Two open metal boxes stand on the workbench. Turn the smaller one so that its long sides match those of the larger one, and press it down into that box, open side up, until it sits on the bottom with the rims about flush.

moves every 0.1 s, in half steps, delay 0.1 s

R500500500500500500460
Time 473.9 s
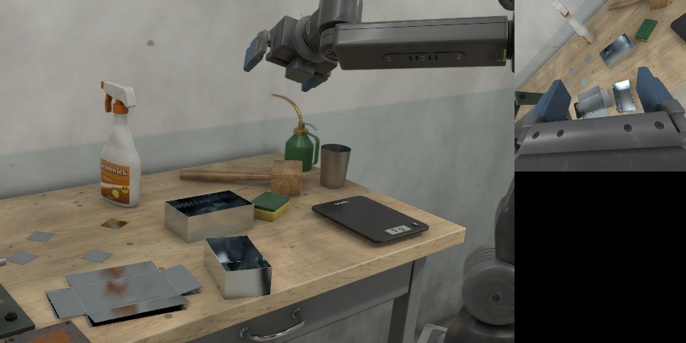C518 R512546521461555574592530526094

R500504498502498500460
R498510498504494499460
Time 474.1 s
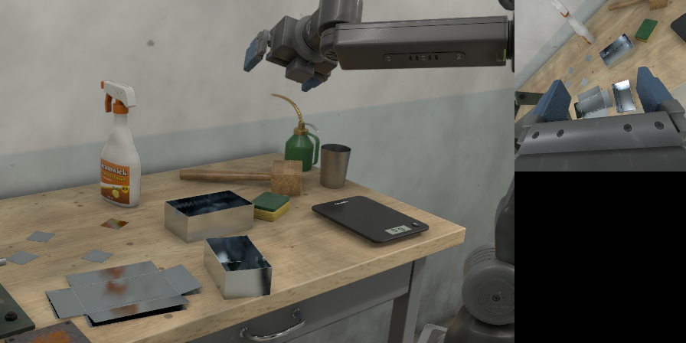C518 R512546521461555574592530527094

R495522497506488499500
R493534493509480496460
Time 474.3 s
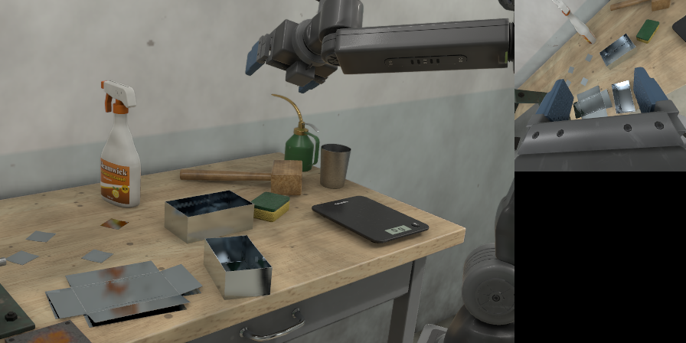C518 R512548520459554574591529530082

R492546489511472496460
R492552489511468496460
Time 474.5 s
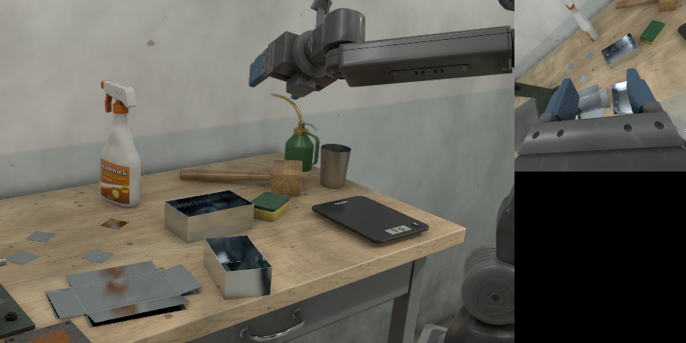C518 R511552519453551572588526539064

R490554490511466496500
R490554488511464494500
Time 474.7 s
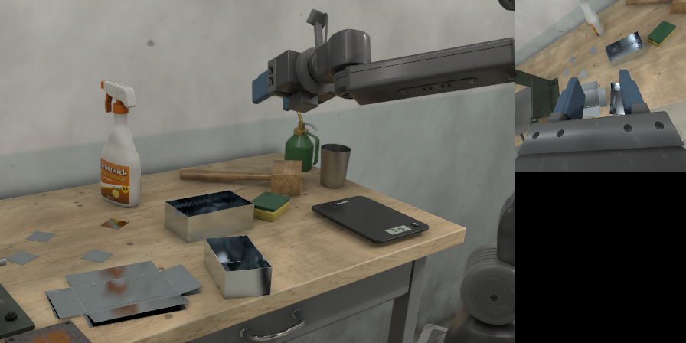C518 R510557518446549568583523550046

R489556486507464493500
R491556485505464493500
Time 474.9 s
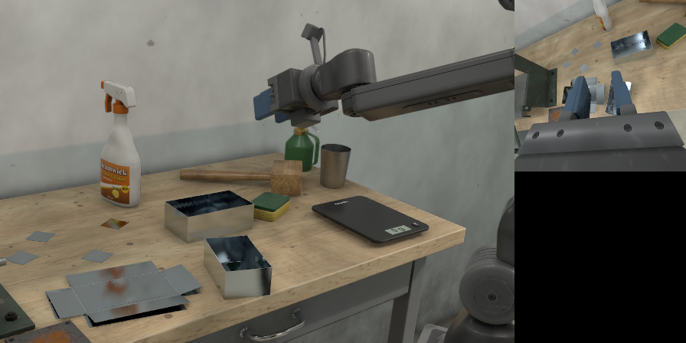C518 R509563517438548562576519562029

R491558485504464491500
R491558485502464489500
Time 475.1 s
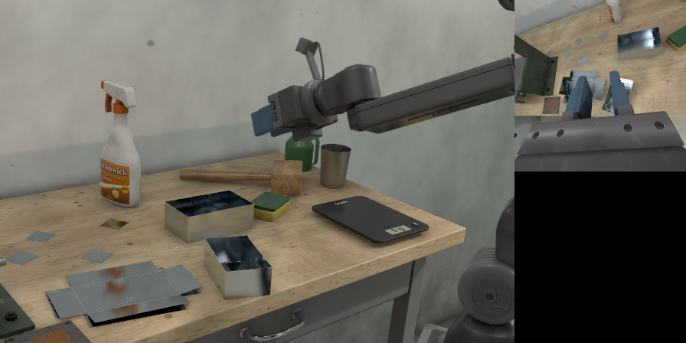C518 R508569515432549554568516571028

R491558485500464488500
R491558485500464488500
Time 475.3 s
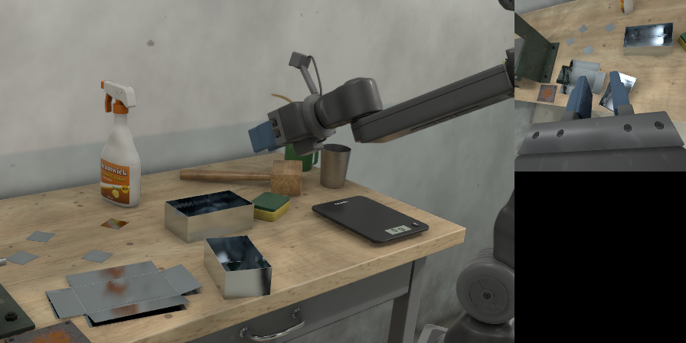C518 R507575514427551545559513580028

R493560485499464486500
R493560485501466484500
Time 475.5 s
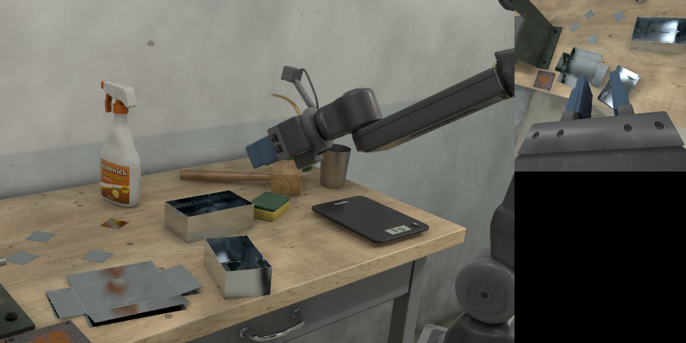C518 R506582512424555535548510587028

R493558485501466482500
R495558485501466482500
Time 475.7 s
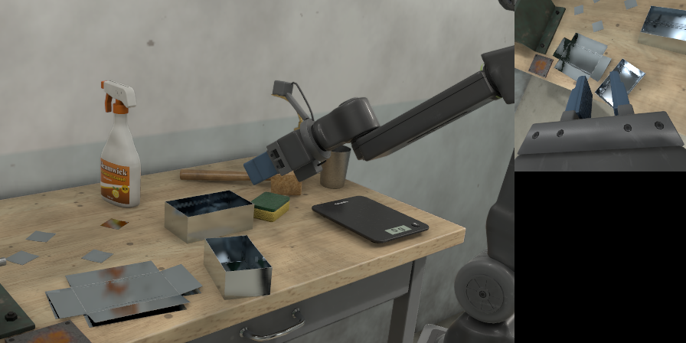C518 R505588510424560526537507593028

R495558487501466484500
R495558487501464486500
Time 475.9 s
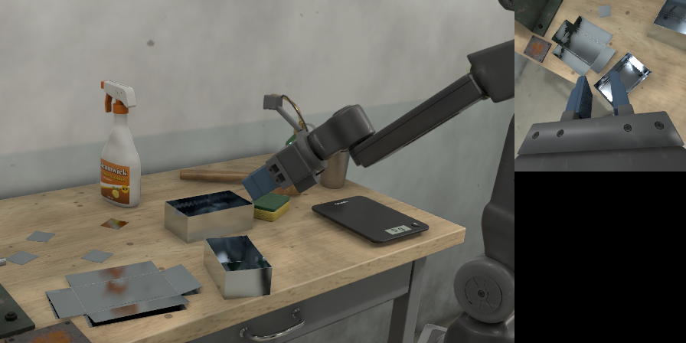C518 R505594509426565517525505597028

R495558487502464487500
R495558487502464487500
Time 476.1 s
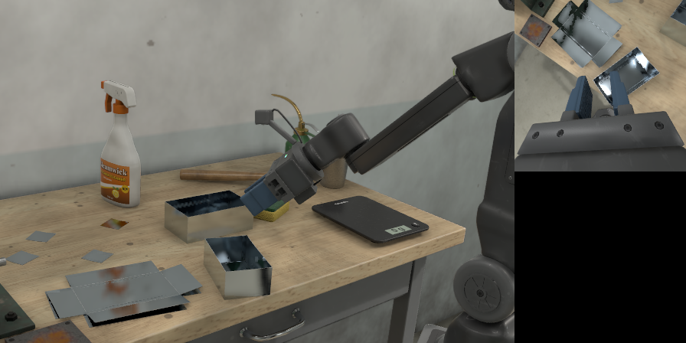C518 R504600507427568507512503599028

R495558487504464489500
R497558486504464489500
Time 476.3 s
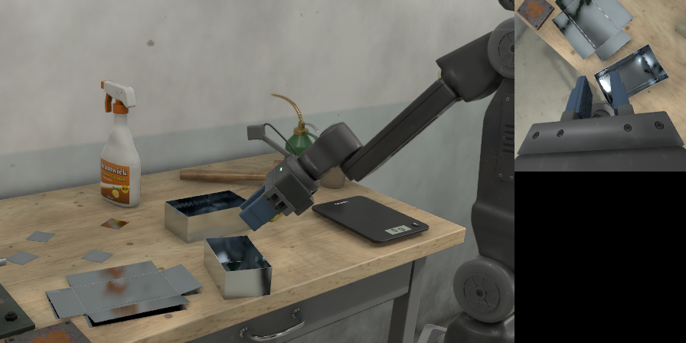C518 R504607506430572498499502600028

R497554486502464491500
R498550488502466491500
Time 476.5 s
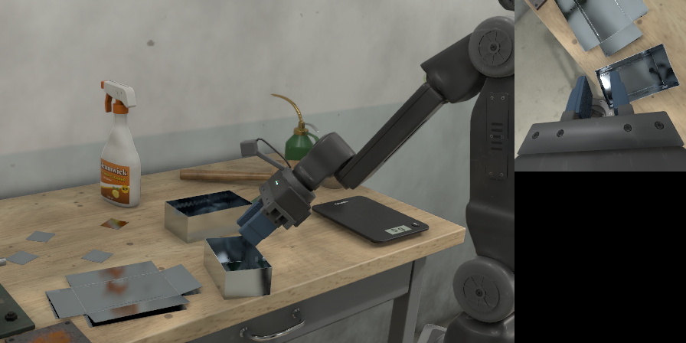C518 R504613504434574490486500599028

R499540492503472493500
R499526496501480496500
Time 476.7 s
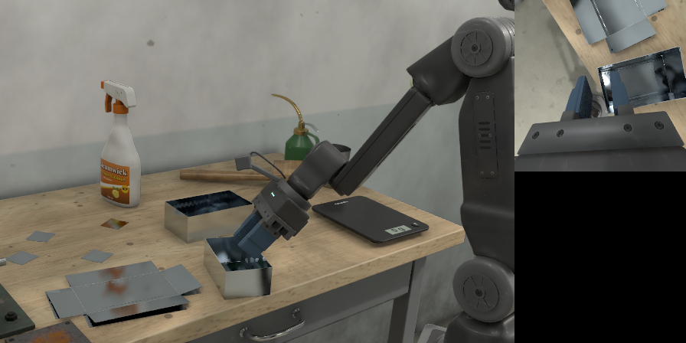C518 R503618503437576483474500596028

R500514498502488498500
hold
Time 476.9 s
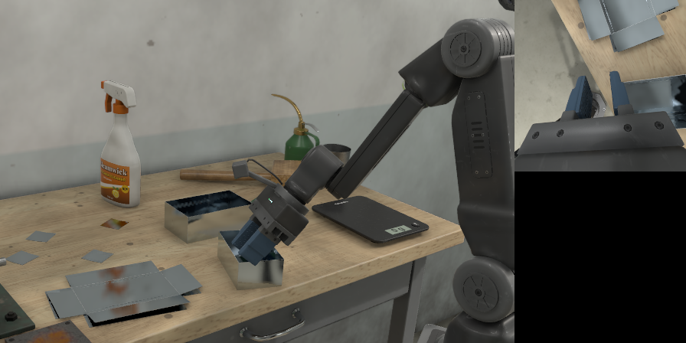C518 R503620503440577479467500595028

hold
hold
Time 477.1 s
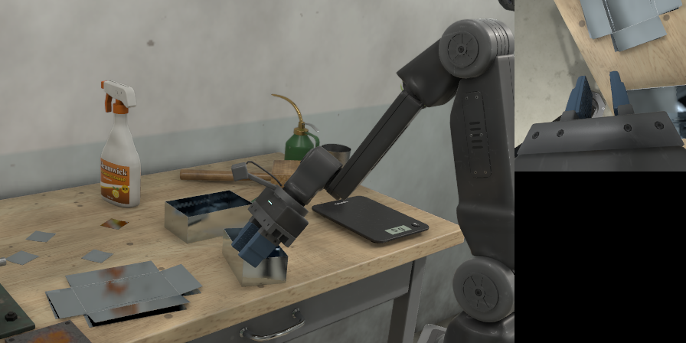C518 R503621503440577479466500594028

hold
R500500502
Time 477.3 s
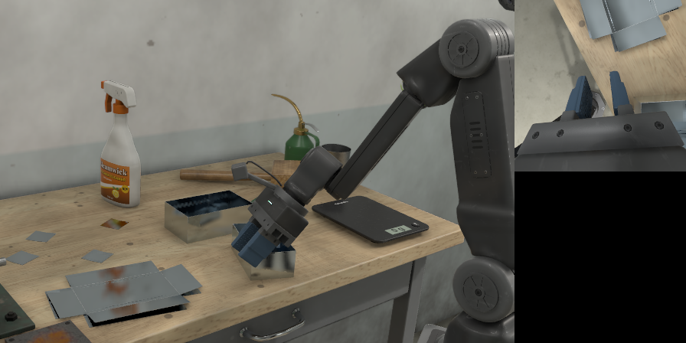C518 R503621503440577479466500594028

R505500507
R511500516500502500500
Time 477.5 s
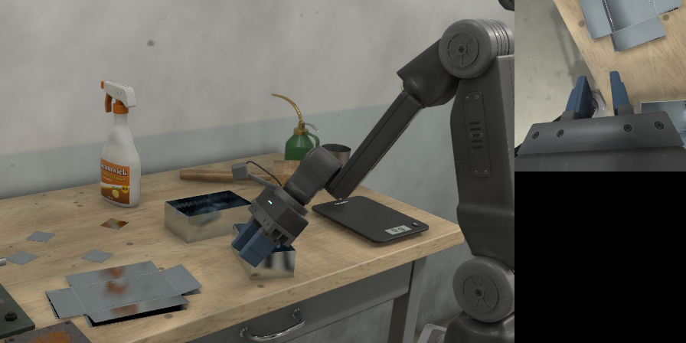C518 R503621503440577479467500594028

R518500533
R527500548500504500500
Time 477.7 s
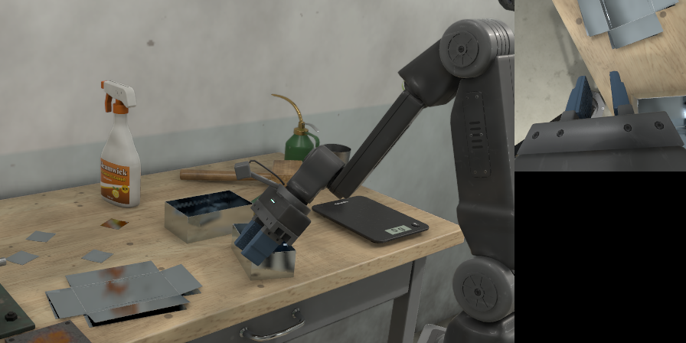C518 R505621505440577479467500594028

R532500553498504500500
R532500551500504500500
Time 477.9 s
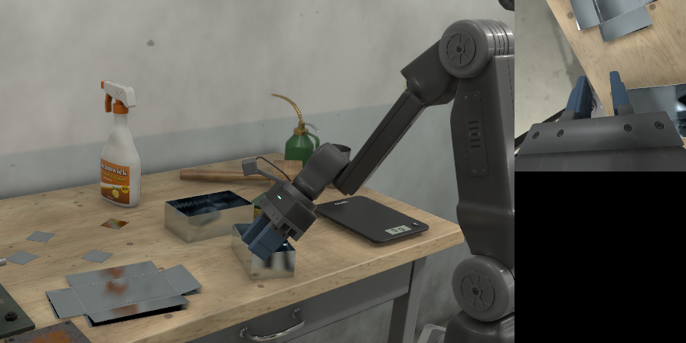C518 R508620511439577480469500595028

R524500540
R515500524500502500500
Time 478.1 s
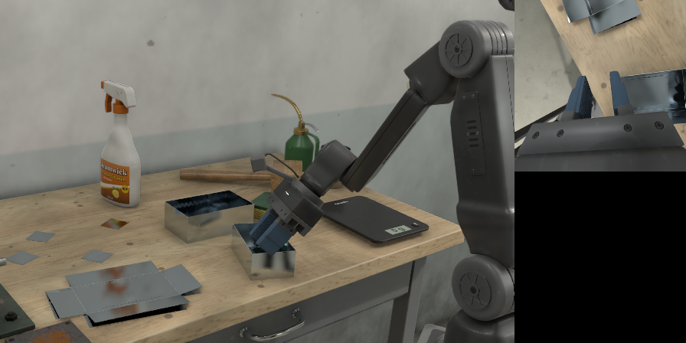C518 R511620516439577481470500595028

R506500511
hold
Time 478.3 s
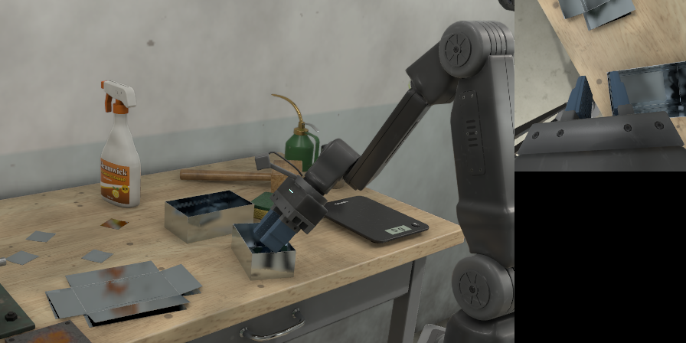C518 R513620518439577481470500595028

hold
hold
R503510508
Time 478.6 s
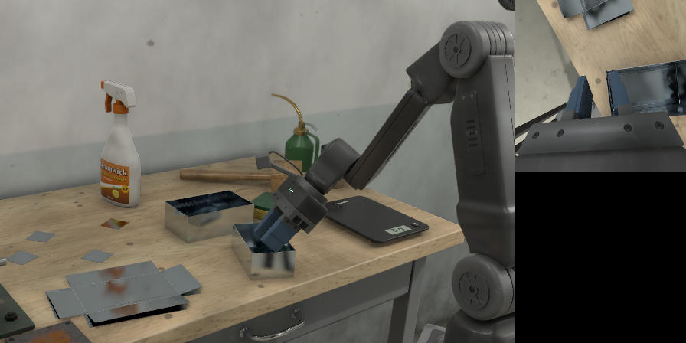C518 R513620518439577481470500596028

R507520515
R509534515
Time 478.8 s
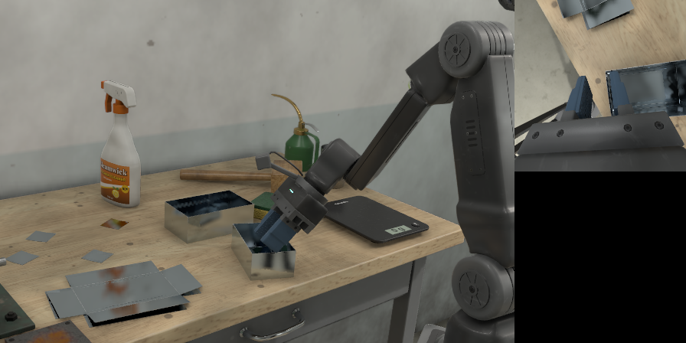C518 R513621519439577481470500595028

R506542511500502500490
R503538506
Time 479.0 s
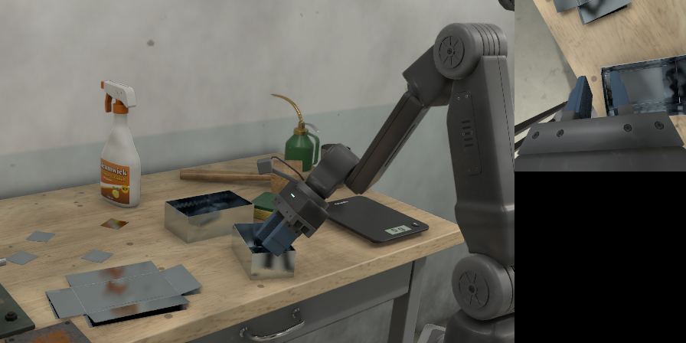C518 R514624521439577481470500595028

R502526502
R502514500
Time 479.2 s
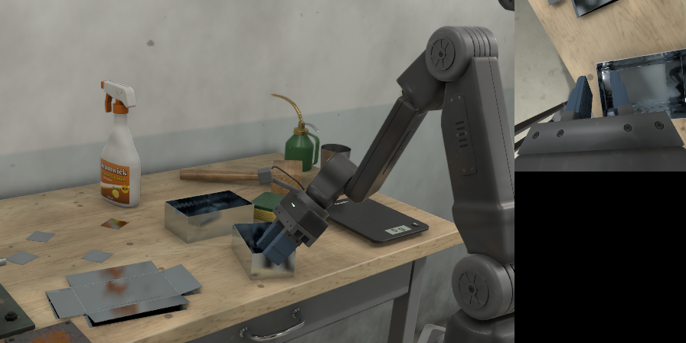C518 R514629521439577481471500596028

hold
hold
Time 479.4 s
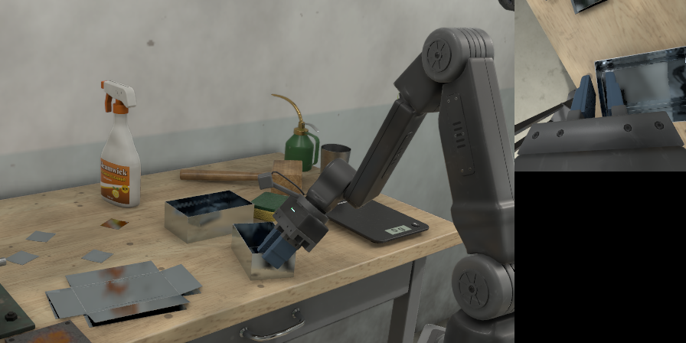C518 R514630521439577481471500596018

R500500500500500498482
hold
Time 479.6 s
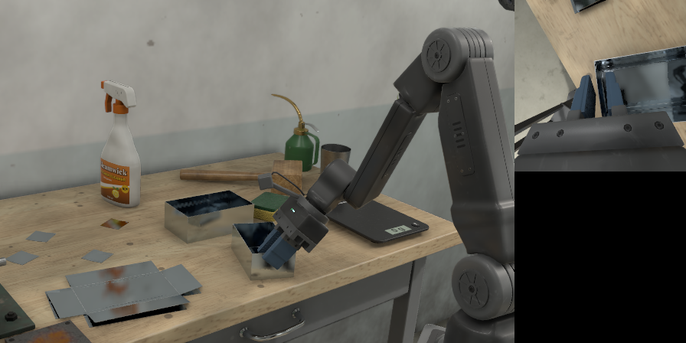C518 R514631521439577482471500596018

hold
hold
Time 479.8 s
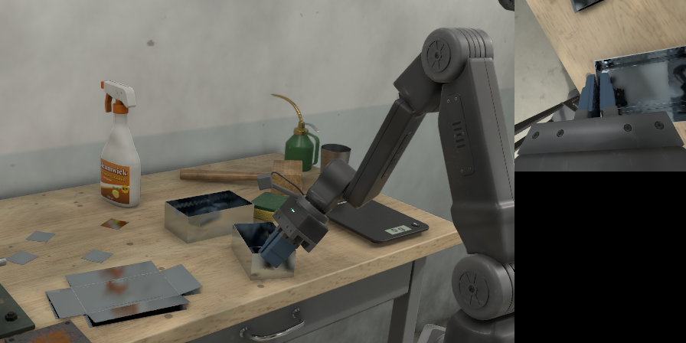C518 R514631521439577481471500596003

hold
hold
R498488500500504502500
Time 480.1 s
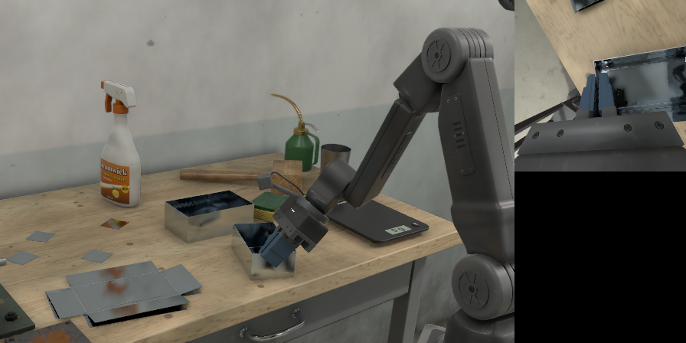C518 R514631521439577481471500596003

R498472502500512502500
R497448505500520502500
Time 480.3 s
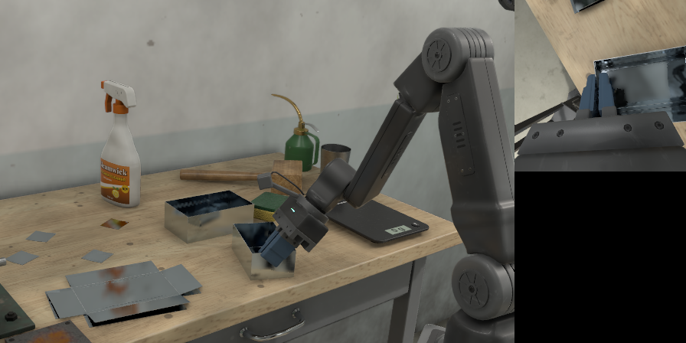C518 R514630521439577482472500596003

R495430507501526504500
R485430517501532504500
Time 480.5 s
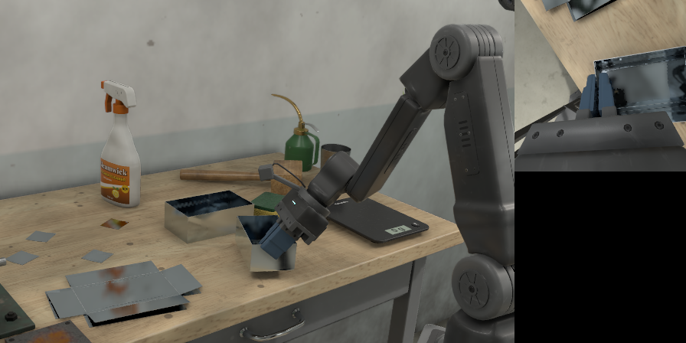C518 R514625522437577486479500598003

R474440527499536504500
R464454537499538506500
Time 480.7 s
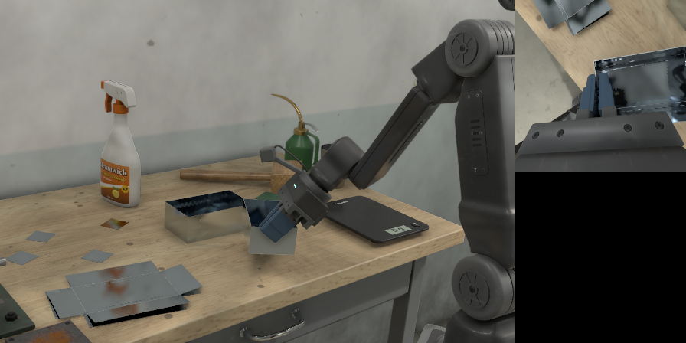C518 R513617523435576494491500600003

R459466544501538506500
R454476549503538508500
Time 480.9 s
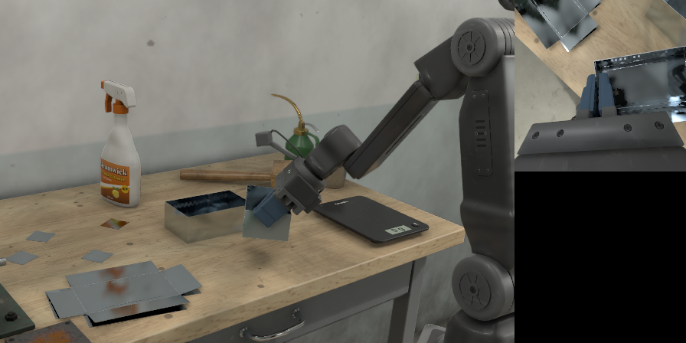C518 R510613526434575500501501600003

R455484551503538508500
R455492551503538508500
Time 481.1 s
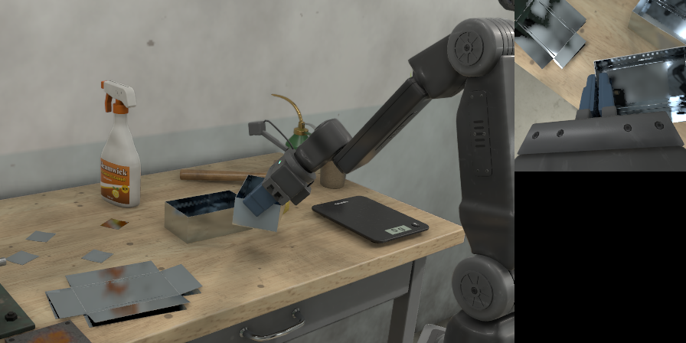C518 R504609532433573513519500598003

R453494551503538508500
R453498551503538506500
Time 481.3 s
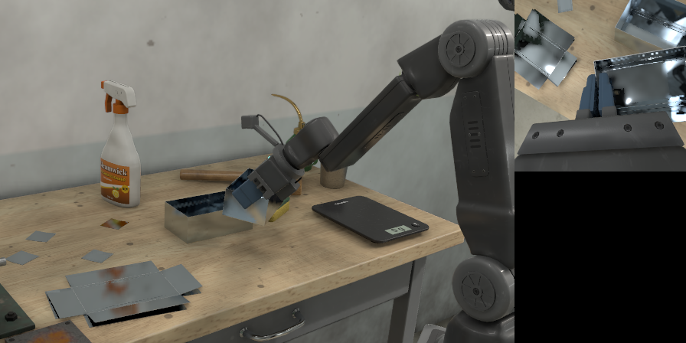C518 R499608538433571523532500595003

R455500551503538504500
R456500549500536500500
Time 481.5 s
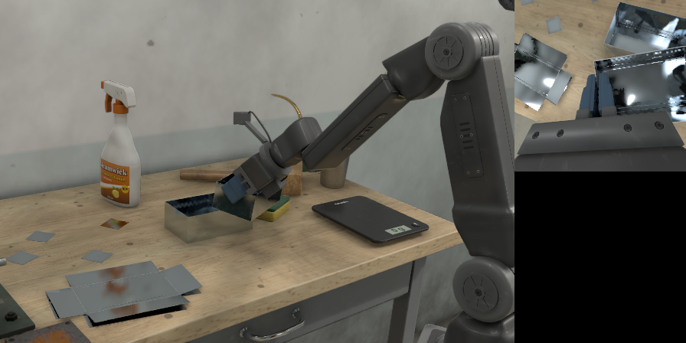C518 R494608543436569533545500589003

R456500549500536498500
R455498551499534496500
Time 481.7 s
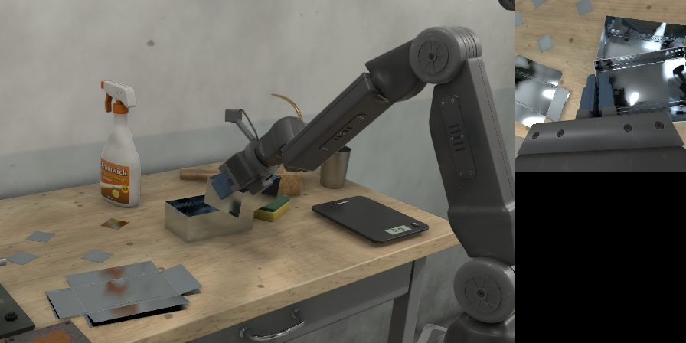C518 R489608548440569541557501582003

R454498549499532496500
R455500551497530496500
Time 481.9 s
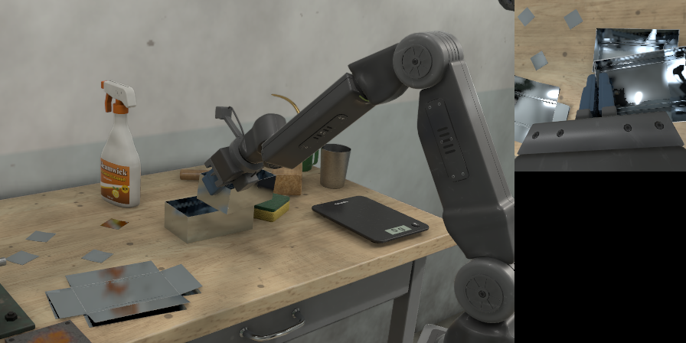C518 R485609554447570548567500574003

R456502549495528495500
R456510547493522493500
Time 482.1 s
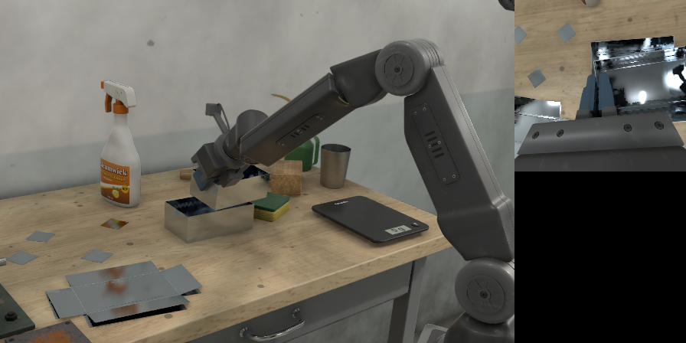C518 R480609559454571553575500566003

R459516542491514494500
R471522528493504495500
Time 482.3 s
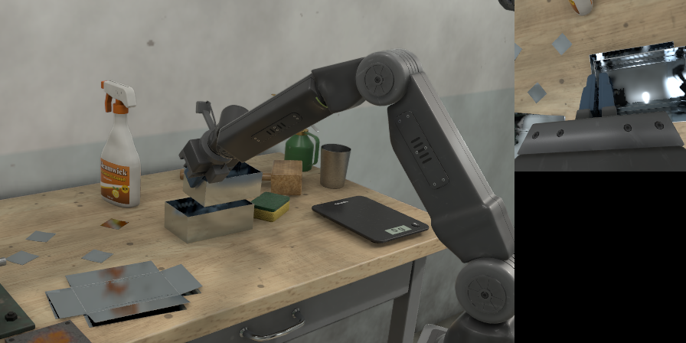C518 R475610564460574554581500559003

R484520513495496497500
R493512505
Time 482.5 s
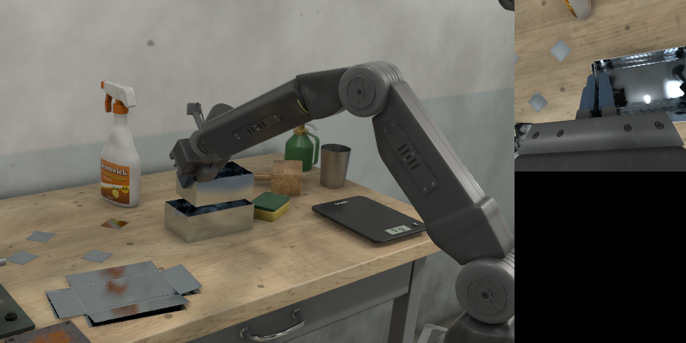C518 R472612567463576553582500557003

R498502502500498500500
hold
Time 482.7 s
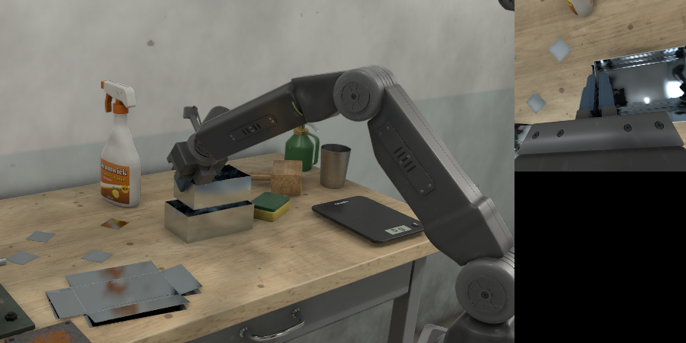C518 R471614568462577551581501559003

hold
R500504502
